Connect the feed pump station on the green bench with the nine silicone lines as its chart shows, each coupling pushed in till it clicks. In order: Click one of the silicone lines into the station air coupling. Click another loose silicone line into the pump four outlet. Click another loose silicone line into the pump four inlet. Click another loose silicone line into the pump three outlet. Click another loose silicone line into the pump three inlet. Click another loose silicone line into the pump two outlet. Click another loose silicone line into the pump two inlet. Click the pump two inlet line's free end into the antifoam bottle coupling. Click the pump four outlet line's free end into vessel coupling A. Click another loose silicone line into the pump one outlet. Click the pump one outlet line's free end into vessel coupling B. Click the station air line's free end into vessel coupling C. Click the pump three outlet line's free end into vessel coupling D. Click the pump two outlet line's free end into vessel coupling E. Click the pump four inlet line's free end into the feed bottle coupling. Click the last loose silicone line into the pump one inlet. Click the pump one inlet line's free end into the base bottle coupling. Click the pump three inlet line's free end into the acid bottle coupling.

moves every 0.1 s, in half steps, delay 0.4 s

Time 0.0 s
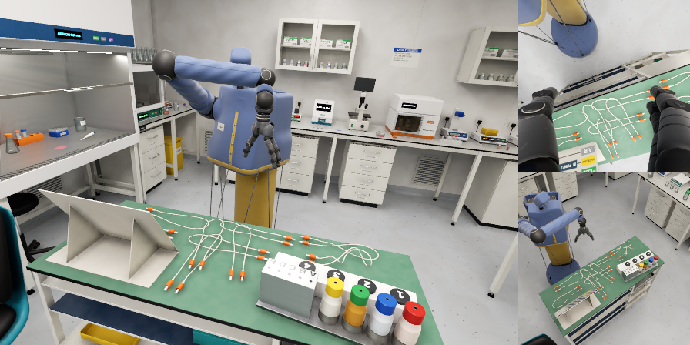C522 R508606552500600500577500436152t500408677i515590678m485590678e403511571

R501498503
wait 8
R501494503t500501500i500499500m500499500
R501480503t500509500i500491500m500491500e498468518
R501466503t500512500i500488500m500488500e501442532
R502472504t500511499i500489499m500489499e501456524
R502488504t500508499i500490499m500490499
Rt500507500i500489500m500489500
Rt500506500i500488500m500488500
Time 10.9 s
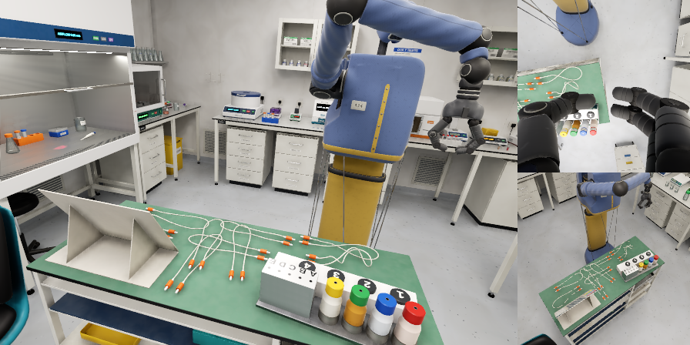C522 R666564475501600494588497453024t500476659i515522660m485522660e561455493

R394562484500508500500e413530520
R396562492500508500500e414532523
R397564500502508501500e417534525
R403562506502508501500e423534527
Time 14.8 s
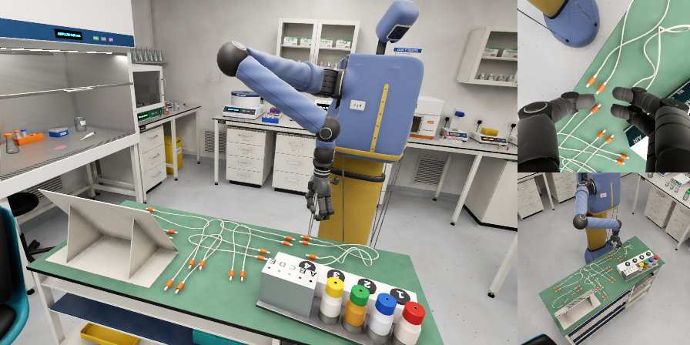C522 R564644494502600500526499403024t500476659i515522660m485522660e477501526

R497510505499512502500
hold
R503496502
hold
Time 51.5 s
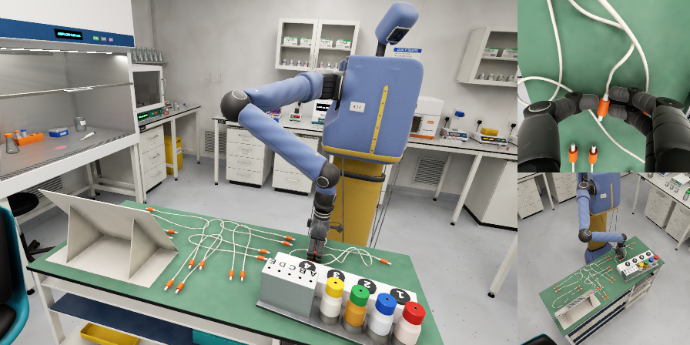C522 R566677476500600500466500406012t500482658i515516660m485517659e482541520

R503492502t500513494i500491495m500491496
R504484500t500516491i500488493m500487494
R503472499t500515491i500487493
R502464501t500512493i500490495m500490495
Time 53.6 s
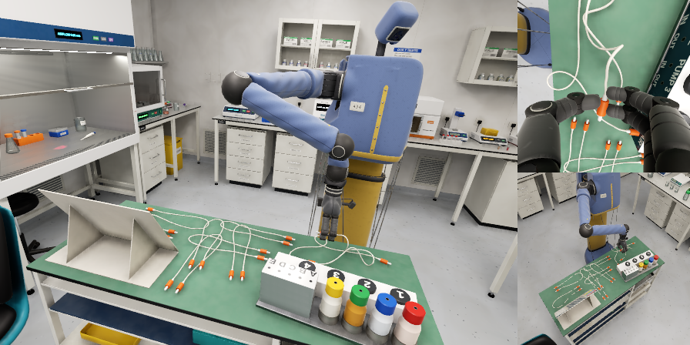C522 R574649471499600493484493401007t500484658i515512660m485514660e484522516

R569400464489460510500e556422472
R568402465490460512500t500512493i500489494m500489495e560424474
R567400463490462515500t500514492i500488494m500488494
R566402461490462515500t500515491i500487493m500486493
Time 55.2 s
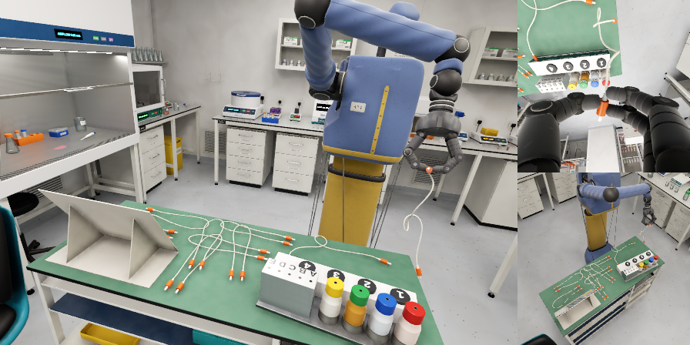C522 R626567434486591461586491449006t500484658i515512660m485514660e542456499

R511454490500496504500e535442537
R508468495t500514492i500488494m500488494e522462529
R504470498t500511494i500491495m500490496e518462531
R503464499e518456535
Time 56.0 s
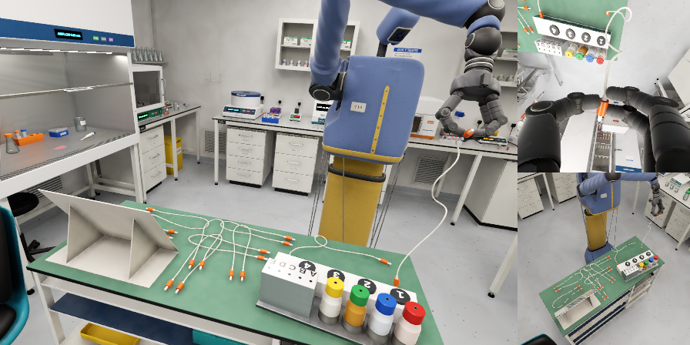C522 R634536423480587454596508473006t500484658i515512660m485514660e562429513

R502466501e519466534
R503468502e513474528
R505468503e505486515
R503470502e499492509
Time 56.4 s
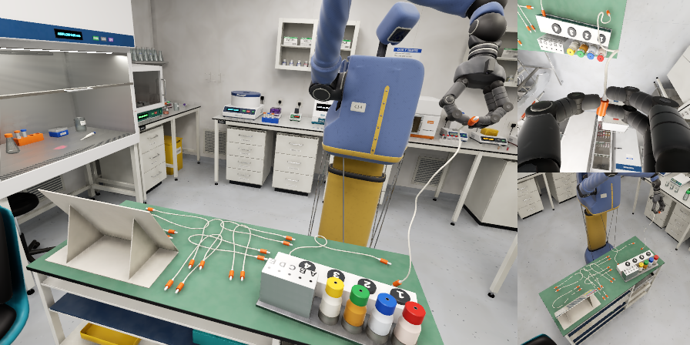C522 R635528423481587454596507473006t500484658i515512660m485514660e564422519

R502472501e498494506
R502476501e498496506
R503476502e501496506
R503478502e501496506
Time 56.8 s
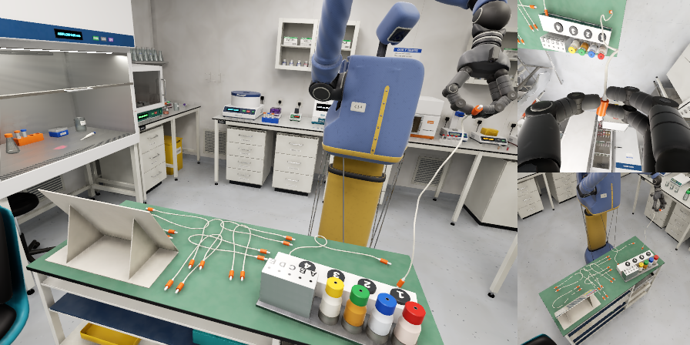C522 R635521423481587454596507473006t500484658i515512660m485514660e567416525

R503478502
R503480502
R503486502
hold
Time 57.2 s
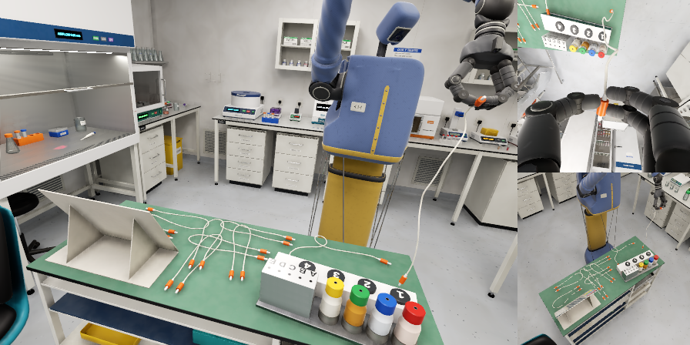C522 R634516423481587454596507473006t500484658i515512660m485514660e567415527

hold
hold
hold
hold
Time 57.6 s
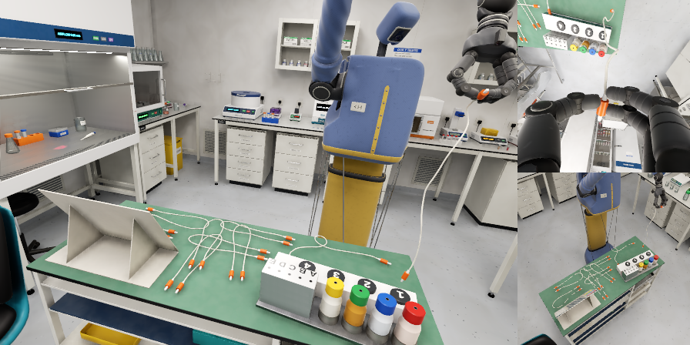C522 R634512423481587454596507473006t500484658i515512660m485514660e567413528

hold
hold
hold
hold
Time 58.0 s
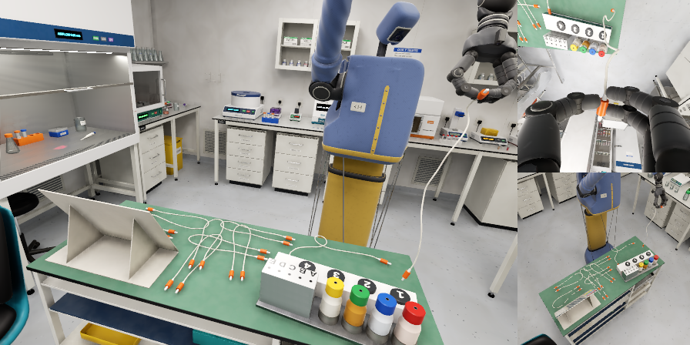C522 R634512423481587454596507473006t500484658i515512660m485514660e567413528

hold
hold
hold
hold
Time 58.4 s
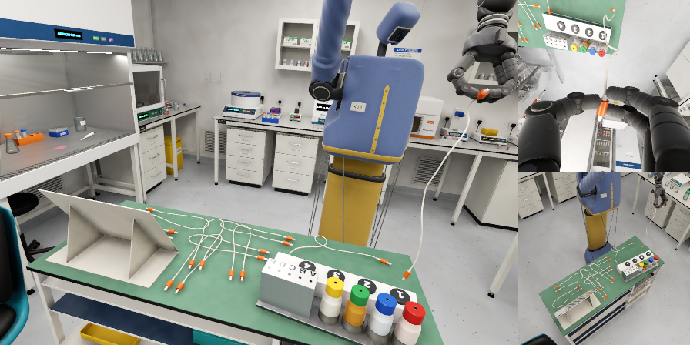C522 R634512423481587454596507473006t500484658i515512660m485514660e568413529

hold
hold
hold
R503500502
R503514502
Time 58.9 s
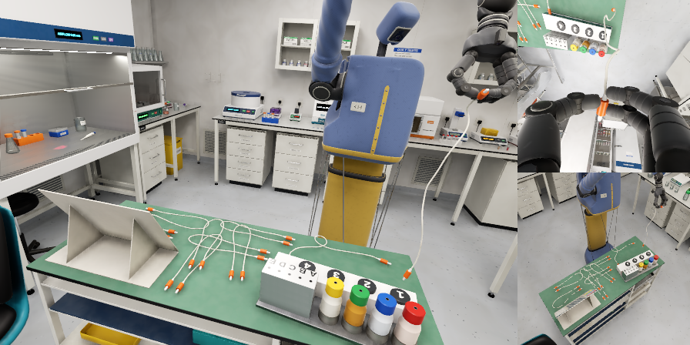C522 R634512423481587454596507473006t500484658i515512660m485514660e568413529

R503528502
R503534502
R503534502
R503532502e495514485
R503528502e497512486
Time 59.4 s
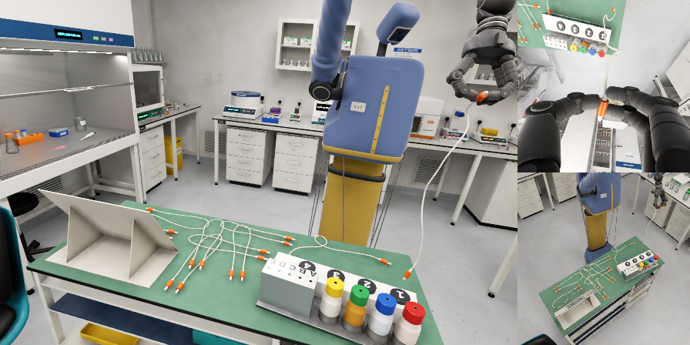C522 R634514423481587454596507473006t500484658i515512660m485514660e567414528

R503524502e497512486
R503518502e496510488
R503508502
hold
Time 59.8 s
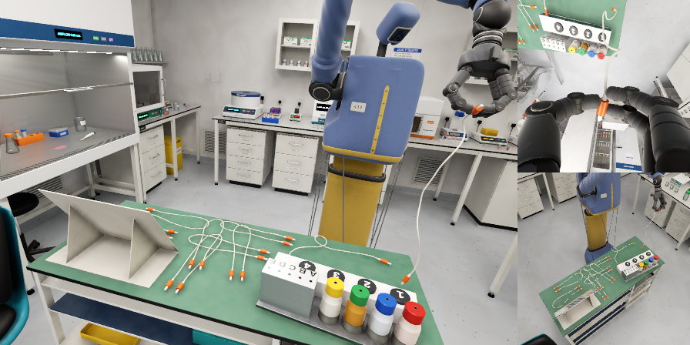C522 R634521423481587454596507473006t500484658i515512660m485514660e567417525

hold
hold
hold
hold
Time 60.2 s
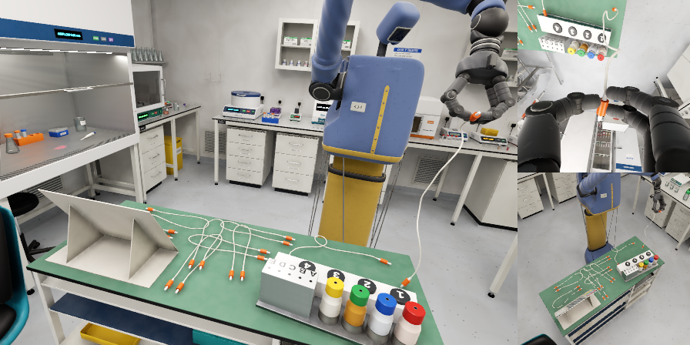C522 R634526423481587454596507473006t500484658i515512660m485514660e567418523

hold
hold
R496510507
R487524513
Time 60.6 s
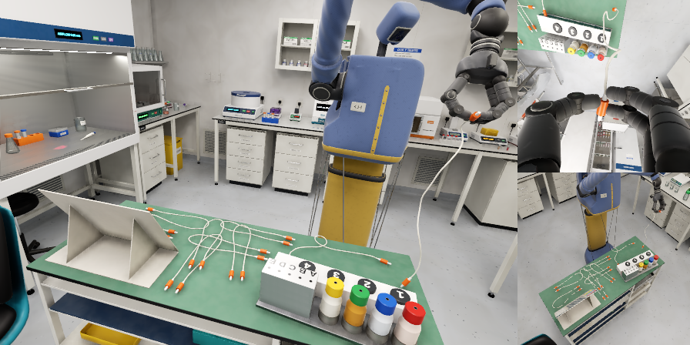C522 R634525423481587454596507473006t500484658i515512660m485514660e567418523

R474546521503500499500
R462566530506500499500e454526482
R448584536508502498500e445532481
R442592541509502497500e439538480
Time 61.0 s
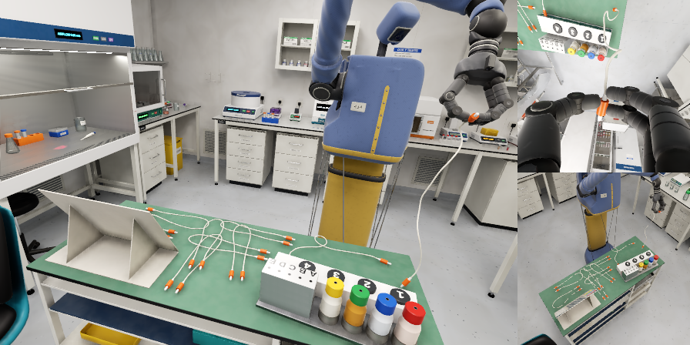C522 R634526423481587454596507473006t500484658i515512660m485514660e566418523

R440594545511502498500t500512493m500489494e435542479
R438592548511502498500t500514492i500488494m500488494e437542480
R438592548510502499500t500513492i500489494e435544482
R437592550512502500500t500514492i500488494e437546483
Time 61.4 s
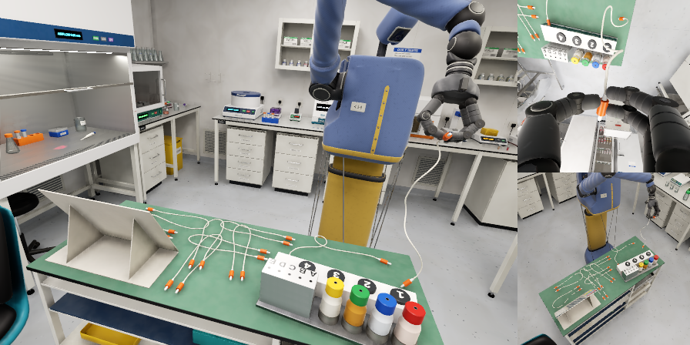C522 R624543430481589458596507473006t500484658i515512660m485514660e557423520

R437590550512502500500t500513492e439548484
R437590550513502499500t500514492e439550484
R440590549513502499500t500512493i500490494m500489495e443552485
R440592549512502500500t500514492i500488493m500488494e443556485
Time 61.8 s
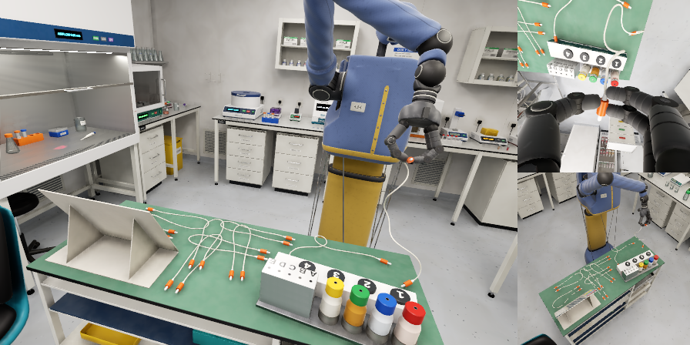C522 R610564440482592465596508472006t500484658i515512660m485514660e544431516

R440594549512500500500t500513492e446562484
R441594547512500500500t500512493i500490494m500489494e448562485
R443596544513502501500e452566483
R445598541513502501500t500514492i500488493m500488494e454570482
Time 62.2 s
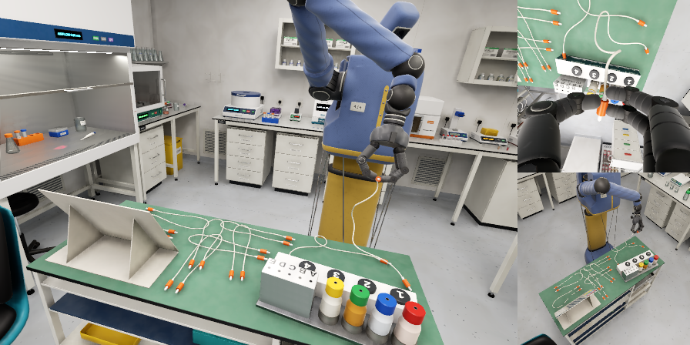C522 R596584451483595473595510472006t500484658i515512661m485514660e531441513

R448600536513500501500t500515491i500487493m500487493e458574480
R449604531512500500500t500516490i500486492m500486492e460578481
R452606526513500499500e464580482
R455608526514500500500e471586479
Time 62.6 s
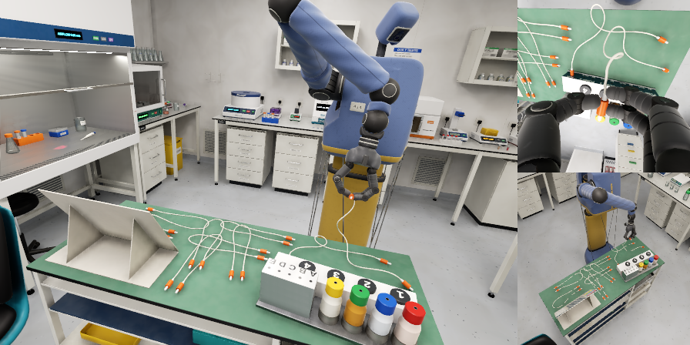C522 R582606461482597482595512472006t500484658i515512660m485514660e521454510

R456608519513500501500e476588478
R456610512513500501500e481590478
R455612499513500501500e489590476
R456606483513500501500e490592479
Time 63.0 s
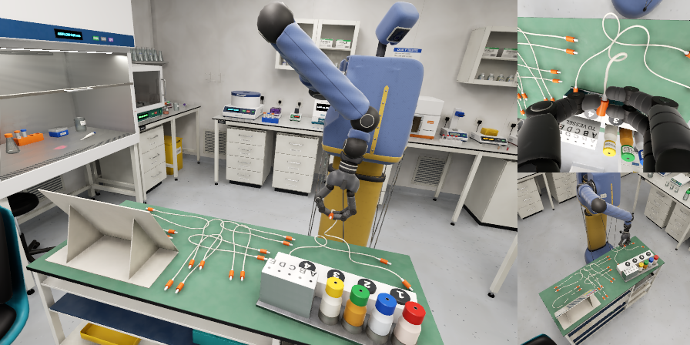C522 R571630468483598492595515473006t500484658i515512660m485514660e513470506

R461586461512498500500e472610491
R465564447507498500500e459622504
R472538455502500501500e461598513
R484520470e474570511
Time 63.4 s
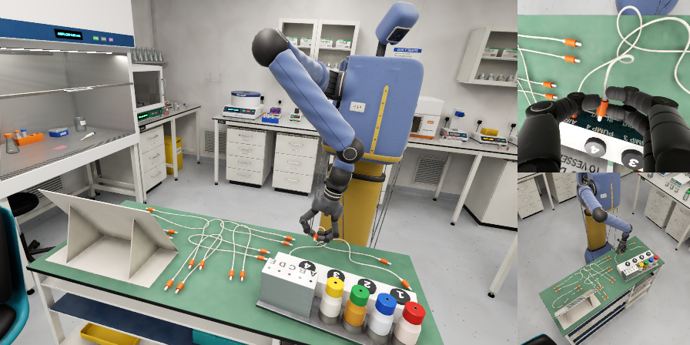C522 R560654469482598503595519475006t500484658i515512660m485514660e510489501

R495506485e486538507
Rt500515492i500488493m500487494e496514502
Rt500512494i500490495m500490496
Rm500490495
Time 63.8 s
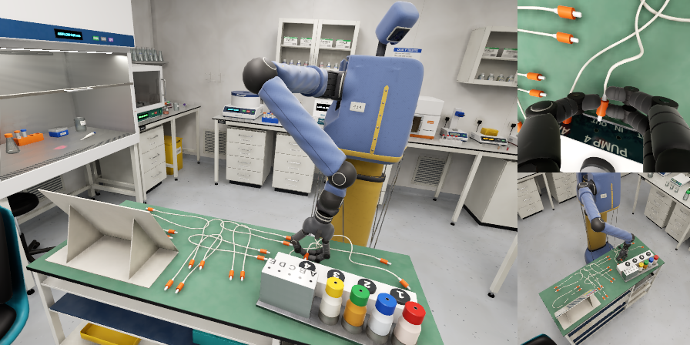C522 R553667461482598509595520477006t500484658i515512660m485514660e503511501

Rt500512493
hold
hold
R500496496e497508501
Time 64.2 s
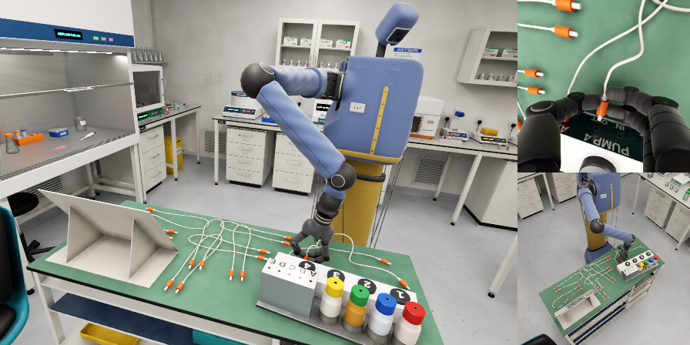C522 R552668459481598508595520477006t500484659i515512660m485514660e501515502

R499494487502500501500e497520501
R496494483e492526505
R496498488e491530506
R496494488500500500500e492514505
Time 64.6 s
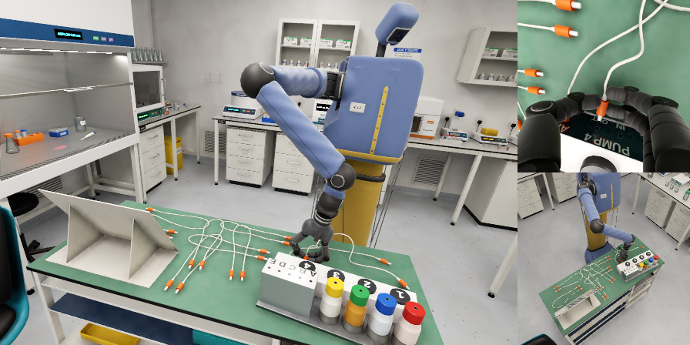C522 R552668459481598508595520477006t500484659i515512661m485514661e501515502

R498496489e497508501
R499498490
R500500493
R500496493
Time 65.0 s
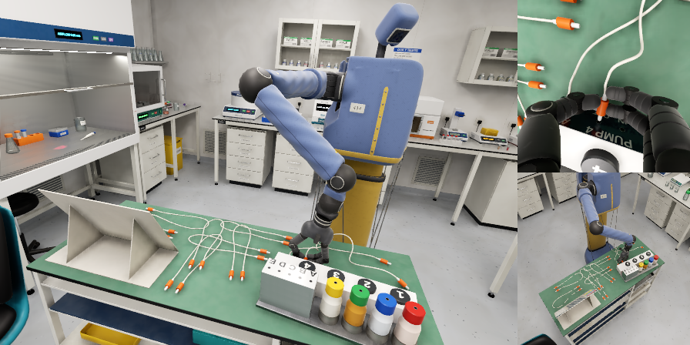C522 R551668456481598509595521477006t500484659i515512661m485514661e500519502

Rt500514492i500488493m500488494
Rt500515491i500487493m500487493
Rt500517490i500486492m500486493
hold
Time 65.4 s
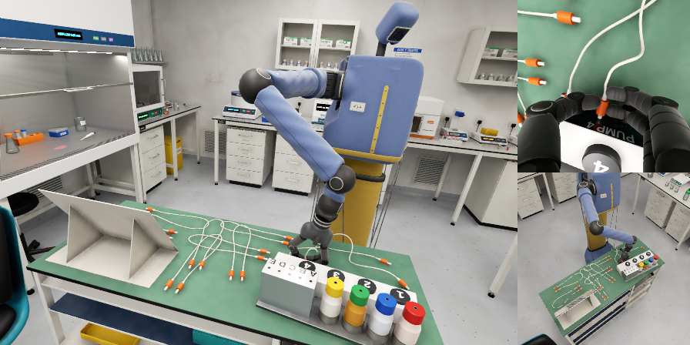C522 R550668454481598509595520477006t500484659i515512661m485514660e500520502

hold
R499498497m500485492
R497498493
R496498488
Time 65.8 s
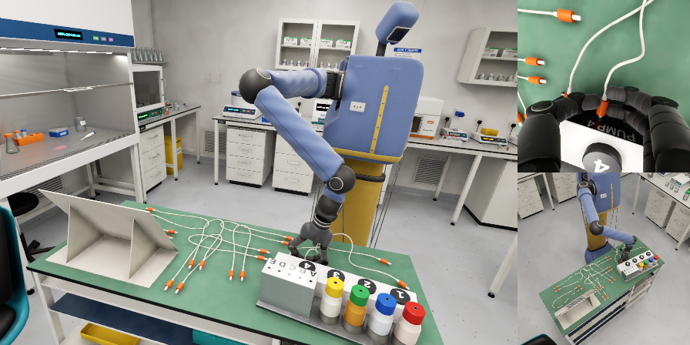C522 R550668453481598509595520477006t500485659i515512661m485514660e500520502

R495496485
R495496485
R495498485
hold
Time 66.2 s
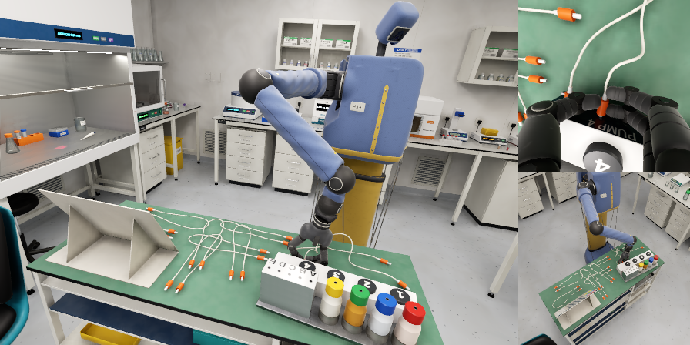C522 R549668453481598509595520477006t500485659i515512661m485514660e500520502

hold
R497498493
R499498497
hold
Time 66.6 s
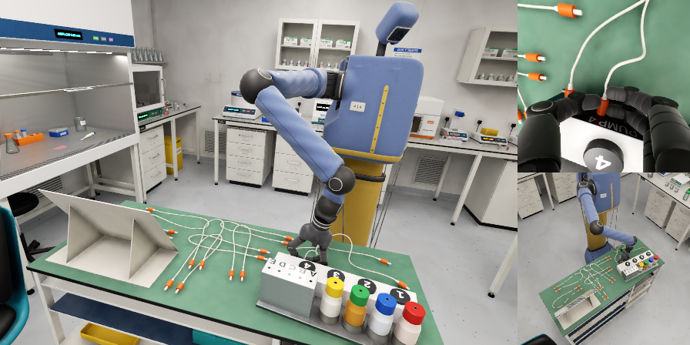C522 R549668451481598509595521477006t500485659i515512661m485514661e500520502

hold
R502498501
R504498505
R504498505
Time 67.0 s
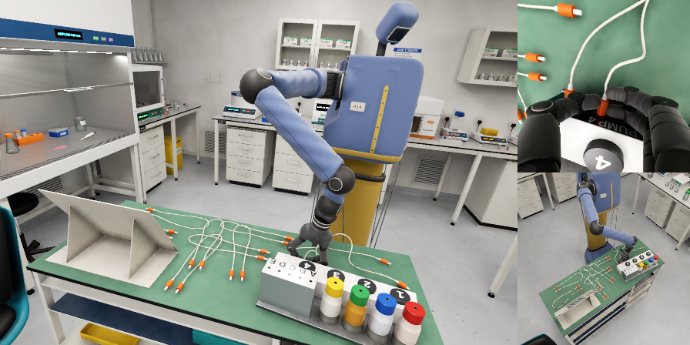C522 R549668451481598509595521477006t500485659i515512661m485514661e500520502

hold
hold
Rt500515490i500487492m500486492
Rt500509494i500494495m500493495
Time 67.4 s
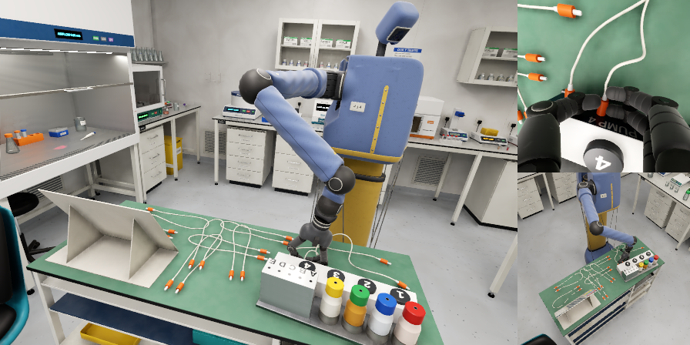C522 R549668452481598508595521477006t500485659i515512661m485514661e500520502

R502498504t500498499i500504498m500503498
R502496504t500491501i500510499m500508499
R505488503t500490501i500510500m500509500
R509478504i500508501
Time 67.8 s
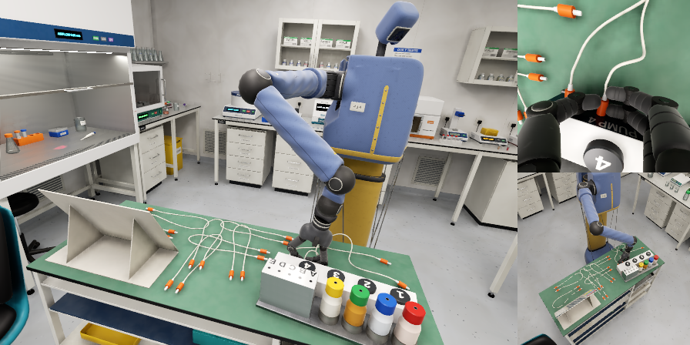C522 R549668452481598509595520477006t500485659i515512661m485514660e500520502

R513468506t500498500i500503501m500503501
R515460507i500501500e503474499
R515450507
R516446508m500499500
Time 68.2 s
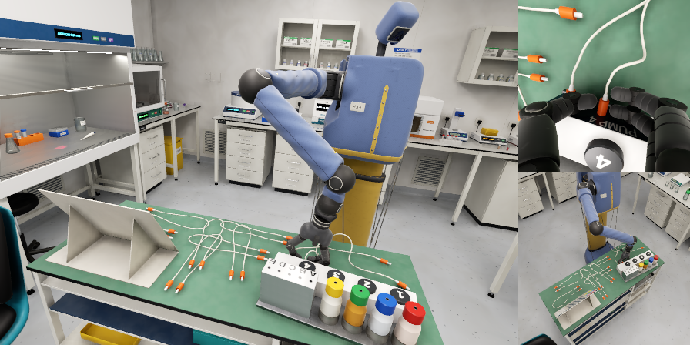C522 R549666452481598509595520477022t500476659i515521660m485521660e500520502

R518448509
R515458507
R509474504
hold
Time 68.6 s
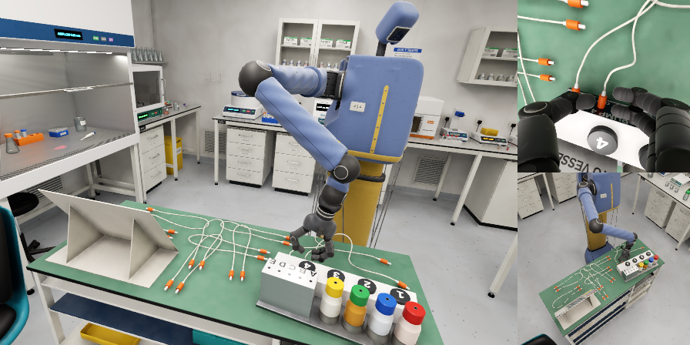C522 R552657453481598508595520477025t500476659i515523660m485523660e499514503

hold
hold
hold
B499495502
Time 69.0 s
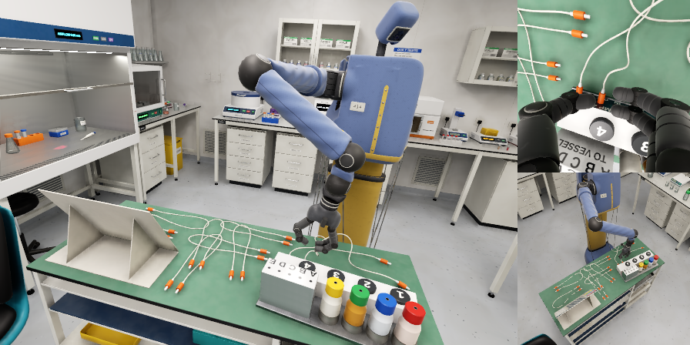C522 R554651454481598508595520477024t500476659i515523660m485522660e499509504

B498486504
B497475507
B496466510
R497498505 B495459512
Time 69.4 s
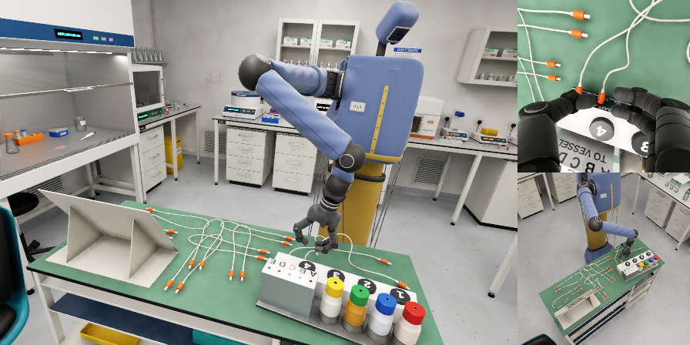C522 R554651454481598509595520477024t500476659i515523660m485522660e499509504

B495455512
B495452513
B495452514
B495454513
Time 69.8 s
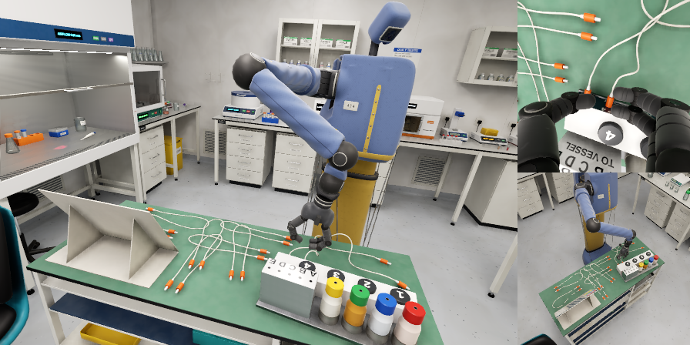C522 R547651458481598508596521479024t500476659i515523660m485522660e492509506

B495458511
B496465510
B497474508
B498484504
